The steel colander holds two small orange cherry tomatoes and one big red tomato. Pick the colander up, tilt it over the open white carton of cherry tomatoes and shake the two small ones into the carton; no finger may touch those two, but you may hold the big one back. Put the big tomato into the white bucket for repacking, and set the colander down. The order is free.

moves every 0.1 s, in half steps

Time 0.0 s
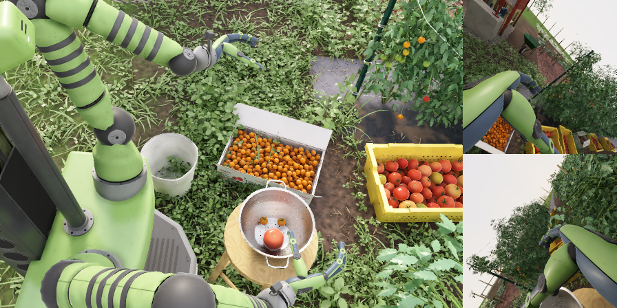C555 R566746350526500597597500474118t515472641i523610644m506610644e485666287 L526696478596529505509487401118t515527641i523390644m506390644e389639450

R498498499 L498498499
E492490
E474466
E453439
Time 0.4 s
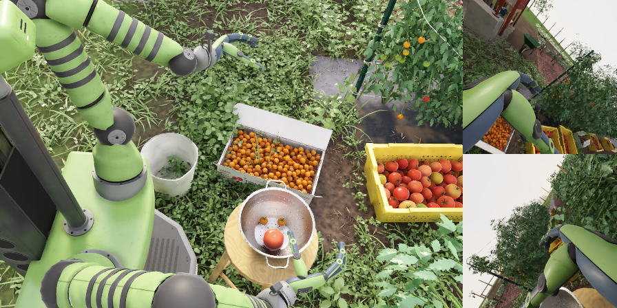C555 R566746349526500597597500474118t515472641i523610644m506610644e485666287 L526696478596529505509487401118t515527641i523390644m506390644e389639450

E442424
E448432
hold
hold
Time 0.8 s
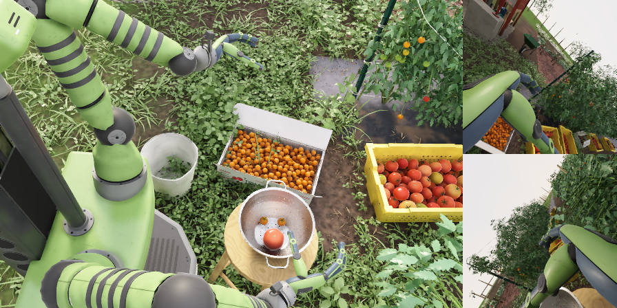C555 R566746349526500597597500474118t515472641i523610644m506610644e485666287 L526696478596529505509487401118t515527641i523390644m506390644e389639450

hold
hold
hold
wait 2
R498490500 L506504496502504500500
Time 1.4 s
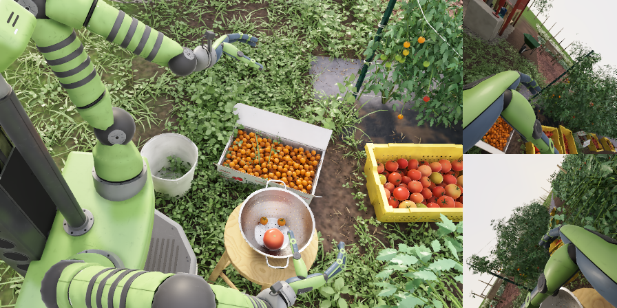C555 R566746349526500597597500474118t515472641i523610644m506610644e485666287 L526696478596529505509487401118t515527641i523390644m506390644e389639450

R498480500 L516510490502508502500
R498462500 L534520480506516504500
R498444500 L552528469508524506500
R498424500 L569540461512532508500
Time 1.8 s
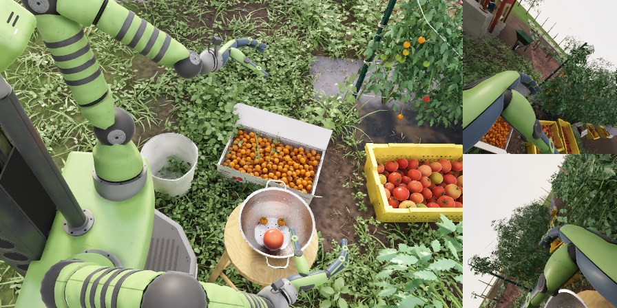C555 R566739349526500597597500474118t515472641i523610644m506610644e482663287 L533700473595532495498491400118t515527641i523390644m506390644e395638453

R498410502 L581546455512536510500
R498412502 L589550451514538510500
R498424500 L591550447514540510500
R498444498 L591552447514540510500
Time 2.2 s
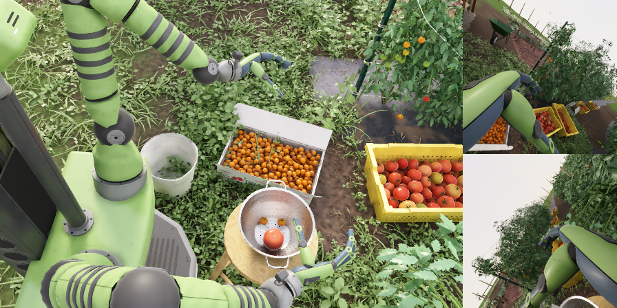C555 R566724350526500597597500474118t515472641i523610644m506610644e471654286 L549710464589539476475499403118t515527641i523390644m506390644e413636461

R500462498 L591550447514540510500
R498480500 L591550447514540510500
L591550447514542510500
L589550447514542508500
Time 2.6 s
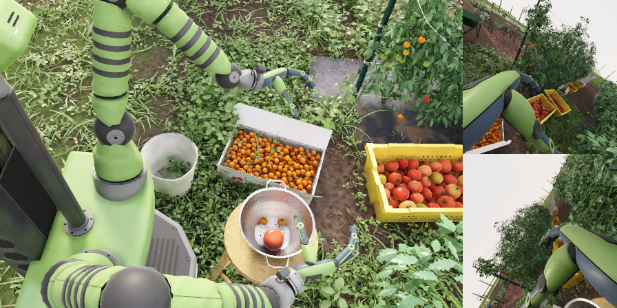C555 R566721350526500597597500474118t515472641i523610644m506610644e468652285 L566720453577548458451504413118t515527641i523390644m506390644e432639466

R498498500 L583550447514540508500t500499500i500501500
L571548445514540510500m500501500
L557548443514540510500t500499501
L541548443514540510500i500501500m500502500
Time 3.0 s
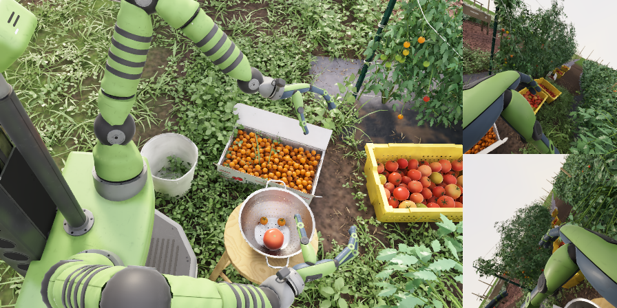C555 R566721350526500597597500474118t515472641i523610644m506610644e468652285 L578729442562556445430507429118t515525642i523391644m506390644e449644470

L525550442514540510500t500499501i500503500m500503500
L507548440514540510500i500502500
L491548436514540510500t500497501i500502500m500502500
L473548434514540510500t500495502
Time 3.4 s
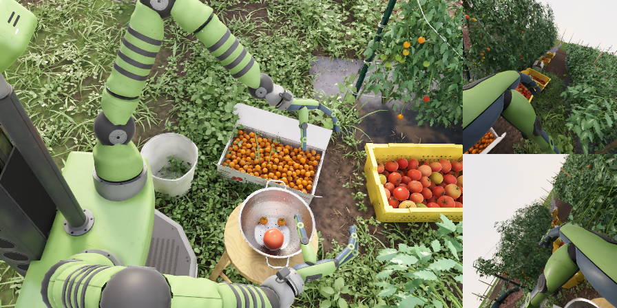C555 R566721350526500597597500474118t515472641i523610644m506610644e468652285 L578739431543565438414508449116t515524642i523393644m506393644e458649473

L457550433514540510500t500489504i500506501m500503500
L441550431514540510500t500497500i500505500m500505500
L429550431514540510500t500495502i500506501m500503501
L421548429514540510500t500505498i500500499m500502500
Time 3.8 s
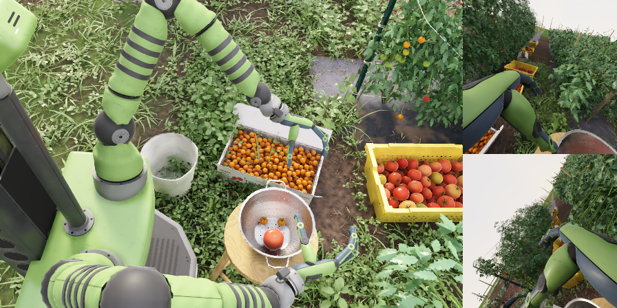C555 R566721350526500597597500474118t515472641i523610644m506610644e468652285 L567749418523573436404506473103t515517644i523400644m506397644e460652477

L421548429514540510500t500499499i500503500m500505500
L427546433512538510500t500500498i500503499
L437540443510532508500t500497499i500504500m500504500
L451528459508524506500t500496501i500504500m500502500
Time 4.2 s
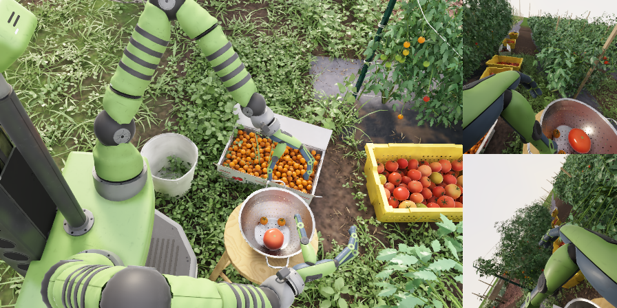C555 R566721350526500597597500474118t515472641i523610644m506610644e468652285 L553758407504579439400501495098t516516643i523403644m506402644e463655480

L468518472506516504500t500486503i500510501m500506500
L482508484t499500500i500499500m500501500
Li500497500m500499500
hold
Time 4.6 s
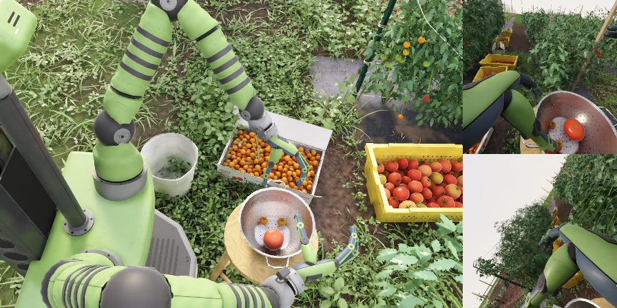C555 R566721350526500597597500474118t515472641i523610644m506610644e468652285 L550760404500580440400500500097t514517645i523404644m506404644e464656480

hold
Lt501499499
hold
Lt500501498
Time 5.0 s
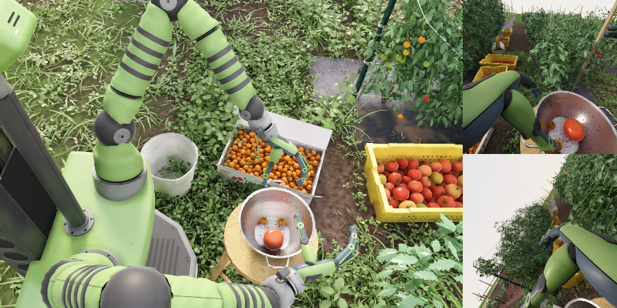C555 R566721350526500597597500474118t515472641i523610644m506610644e468652285 L550760404500580440400500500096t515515644i523404644m506403644e464656480

R496496498 L498496500t500501498
hold
hold
hold
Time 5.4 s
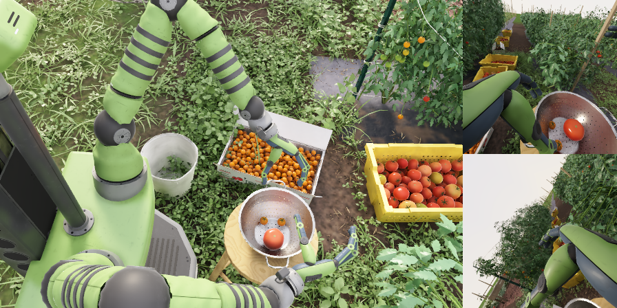C555 R566720349526500597597500474118t515472641i523610644m506610644e468652285 L550759404500580440400500500096t515515643i523404644m506403644e463656480

L498506492500502500500
L496514482500504500500
L493530464500508500500
L491544448500512500500
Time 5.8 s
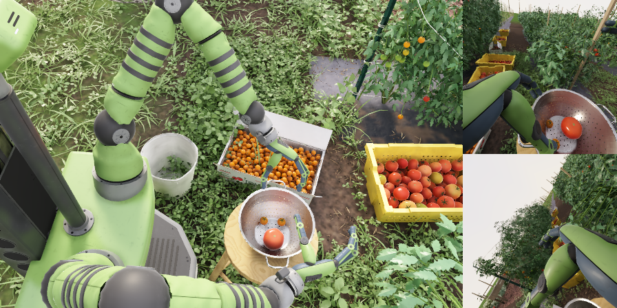C555 R566720349526500597597500474118t515472641i523610644m506610644e468652285 L549763400498580440400500503097t515515643i523404644m506403644e466657479

L489562432500516500500
L487574420500518500500
L485582416500516500500
L485582416500514500500
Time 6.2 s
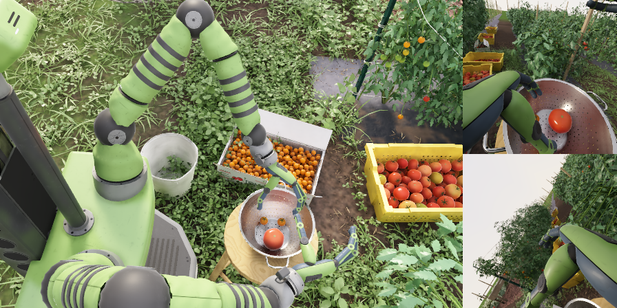C555 R566720349526500597597500474118t515472641i523610644m506610644e468652285 L547777386491580440401499513097t515515643i523404644m506403644e480663472

R498498500 L485578428
L487572440
L489560454
L491550462
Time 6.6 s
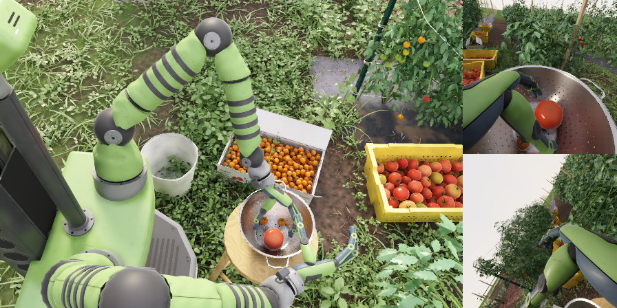C555 R566720349526500597597500474118t515472641i523610644m506610644e468652285 L545789376490580440401499516097t515515643i523404644m506403644e493669461

L494536472
L496526478
L498514490
hold
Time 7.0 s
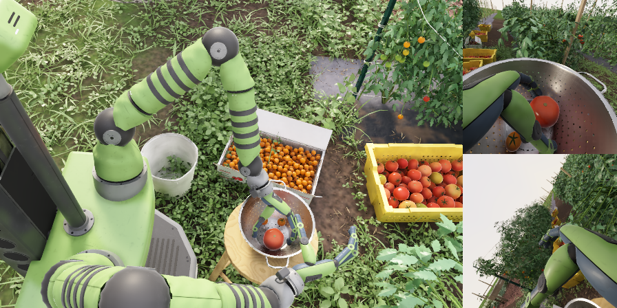C555 R566720349526500597597500474118t515472641i523610644m506610644e468652285 L545794372490580441401500516097t515515643i523404644m506403644e497673456

L498500500
Lt500499502i500502500m500503500
Lt500496502i500504500m500505500
Lt500494500m500505500
Li500504500m500505500
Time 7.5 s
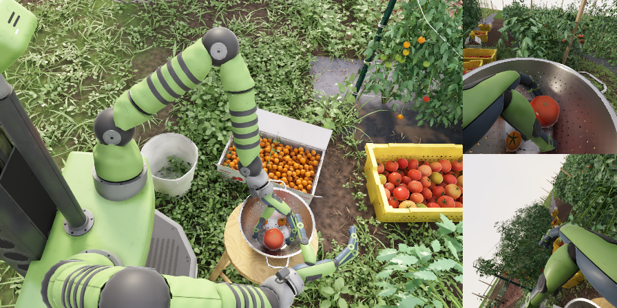C555 R566720349526500597597500474118t515472641i523610644m506610644e468652285 L545794372490580441401500516089t515511644i523407644m506408644e497673456

Li500504500m500505500
Li500504500m500505500
Lt500495499i500504500m500505500
Li500505500m500505500
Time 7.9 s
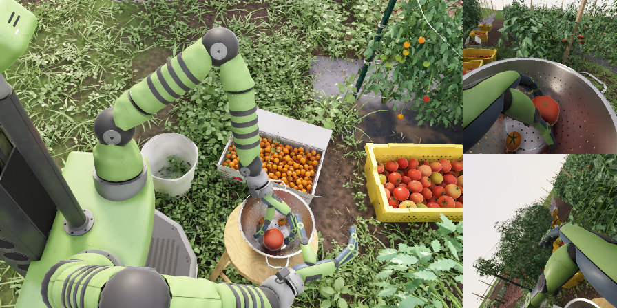C555 R566720349526500597597500474118t515472641i523610644m506610644e468652285 L545794372490580441401500516082t515510643i523412644m506414644e497673456

Lt500496501i500505500m500505500
Li500505500m500505500
Lt500497500i500500499m500505500
Lt500502499i500499500m500505500
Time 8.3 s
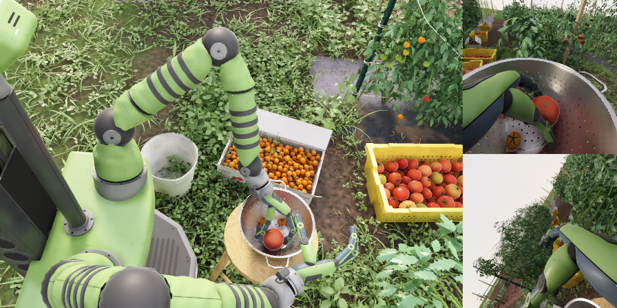C555 R566720349526500597597500474118t515472641i523610644m506610644e468652285 L545794372490580441401500516074t515507644i523415644m506420644e497673456

Lt500499500i500502499m500500499
Lt500494502i500506500m500502499
Lt500489503i500509499m500503499
hold
Lt500490502i499509499m500506499
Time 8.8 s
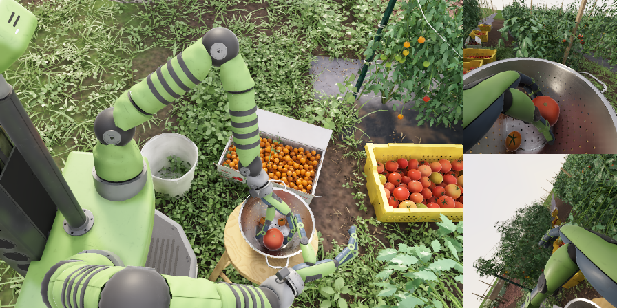C555 R566720349526500597597500474118t515472641i523610644m506610644e468652285 L545794372490580441401500516070t515504645i523417644m506420644e498673456

Li499510499
Lt501491502m500506499
hold
hold
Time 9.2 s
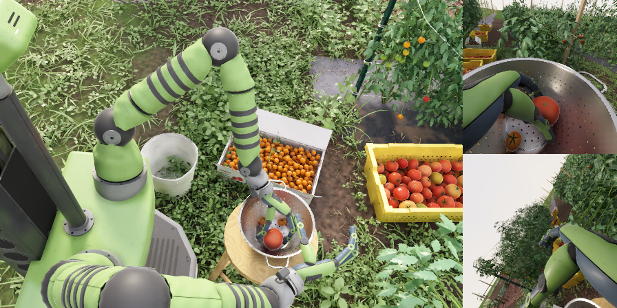C555 R566720349526500597597500474118t515472641i523610644m506610644e468652285 L545794372490580441401500516067t515503645i523419644m506422644e498673456

L498488504
L500474510
L502448520
L504424528
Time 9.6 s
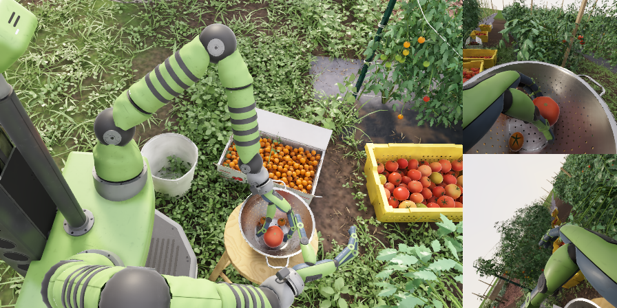C555 R566720349526500597597500474118t515472641i523610644m506610644e468652285 L545790374490580441401499516067t515503645i523419644m506422644e495670458

L507402538
L507392544
L503390552500502500500
L495398556500504500500
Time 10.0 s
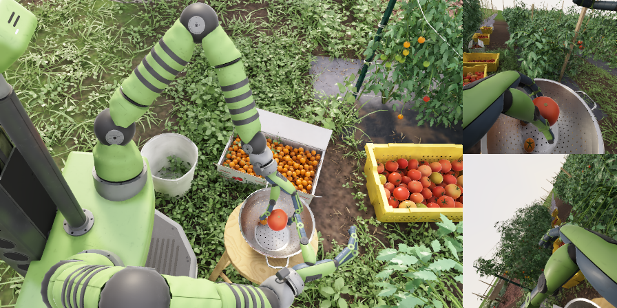C555 R566720349526500597597500474118t515472641i523610644m506610644e468652285 L546772381490580441401500516067t515503645i523419644m506422644e481661468

L487422560502506500500
L479446558502508500500
L475462558500510500500
L469474562500512500500
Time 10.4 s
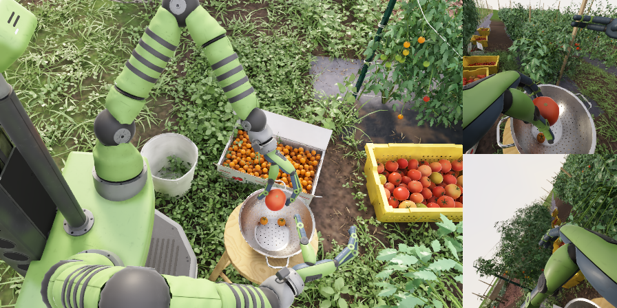C555 R566720349526500597597500474118t515472641i523610644m506610644e468652285 L543761392488581442402499520067t515503645i523419644m506422644e469662485

L461488571500512500500
L453498577502514500500e441554595
L443506587502518500500e431556591
L435512595502522500500
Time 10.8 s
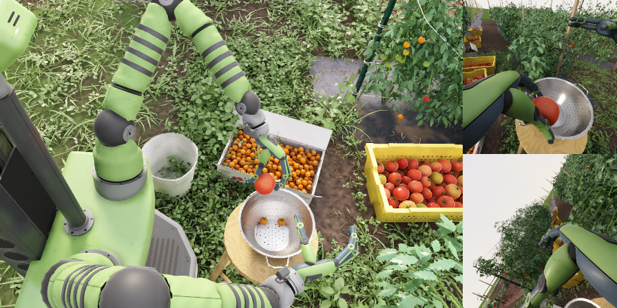C555 R566720350526500597597500474118t515472641i523610644m506610644e468652285 L535760405483582445404499529067t515503645i523419644m506422644e458671502

L429516603502522500500
L427518605502522500500
L427518605504522500500
L427518605504524500500
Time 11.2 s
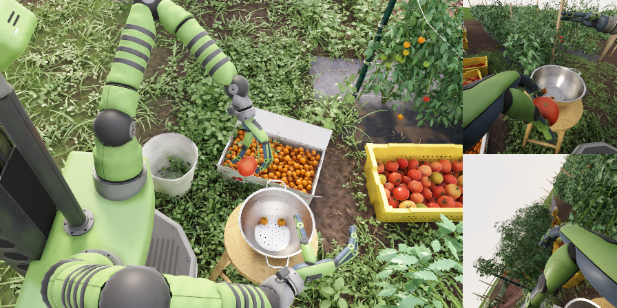C555 R566720350526500597597500474118t515472641i523610644m506610644e468652285 L521764424476583449409499541067t515503645i523419644m506422644e440684517

L429520605504524500500
L429522605504522500500
L429528603506522500500
L427532601506522500500
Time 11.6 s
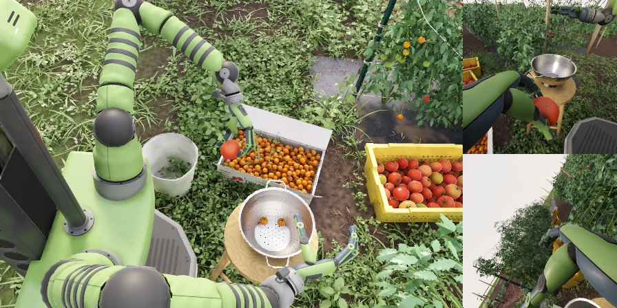C555 R566720350526500597597500474118t515472641i523610644m506610644e468652285 L508768443470584455416499554067t515503645i523419644m506422644e423696524

L429538599508524500500
L429544599508522500500e430546511
L431550595510522498500e436542507
L431556593512522498500e442536503
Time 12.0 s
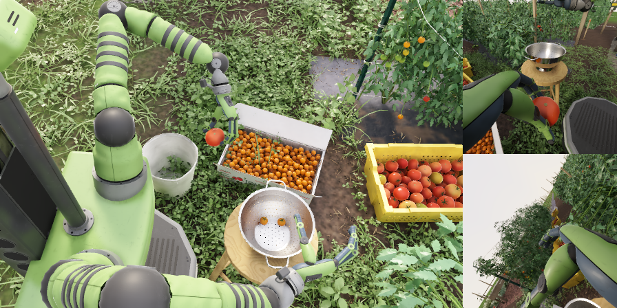C555 R566720350526500597597500474118t515472641i523610644m506610644e468652285 L495776462466587463424497565067t515503645i523419644m506422644e409704527

L435560591512522496500t501493502m500503500
L437564587514522496500
L437570585514522494500
L439574581514522494500
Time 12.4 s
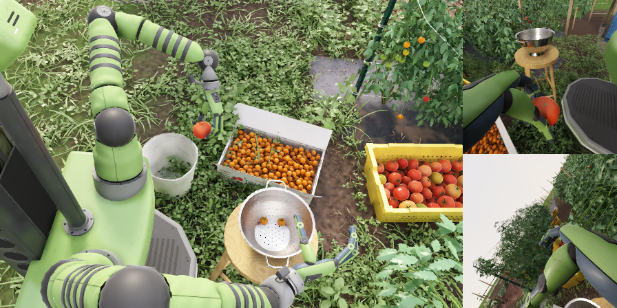C555 R566720350526500597597500474118t515472641i523610644m506610644e468652285 L483788478465590475433494574066t515503646i523420644m506422644e399710526

L441578579516520494500
L443582575516520492500e462534497
L443588571518518492500e460538497
L445592569518518490500
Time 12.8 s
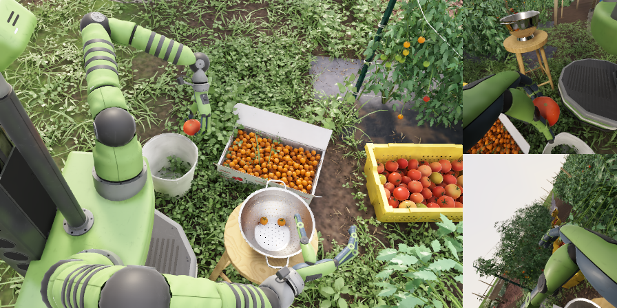C555 R566720350526500597597500474118t515472641i523610644m506610644e468652285 L473803493467593488442490581067t515503646i523420644m506422644e391716525

L449594565518518490500
L451598563518518488500
L451598561518518488500e470542492
L451600559518518488500e466550490
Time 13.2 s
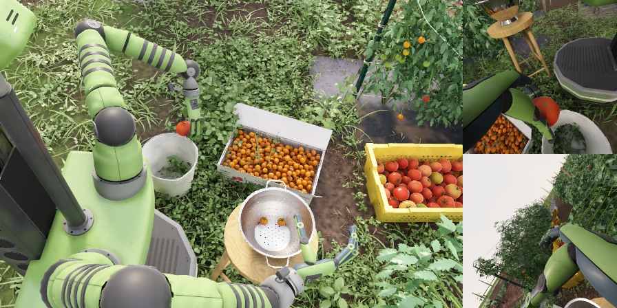C555 R566720350526500597597500474118t515472641i523610644m506610644e468652285 L464822506473596501451485586067t515503646i523420644m506422644e385723524

L451600559518518488500e464550489
Re500498506 L451600559520516488500e468548488
L451598559520516488500e470548486
L451598559518516490500e478536490
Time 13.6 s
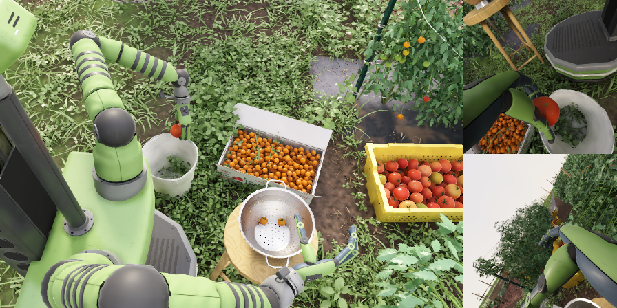C555 R566720350526500597597500474118t515472641i523610644m506610644e468652286 L456840517481597515458478588067t515503646i523419644m506422644e379732522

L455596555516516490500e496518498
L459584549516516490500e514500506
L469560538514512492500e516486508
L478540526e512490506
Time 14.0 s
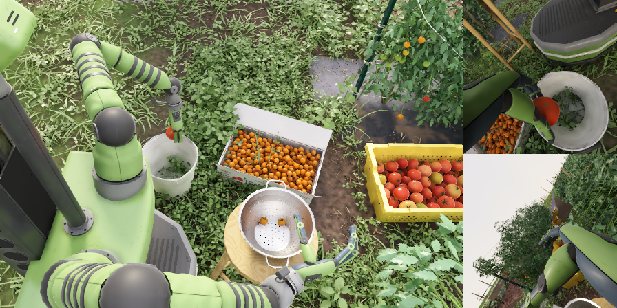C555 R566720350526500597597500474118t515472641i523610644m506610644e468652286 L449856527488596525465472590067t515503646i523419644m506422644e380734522

L488520514504504498500e508494504
Lt500494500
hold
hold
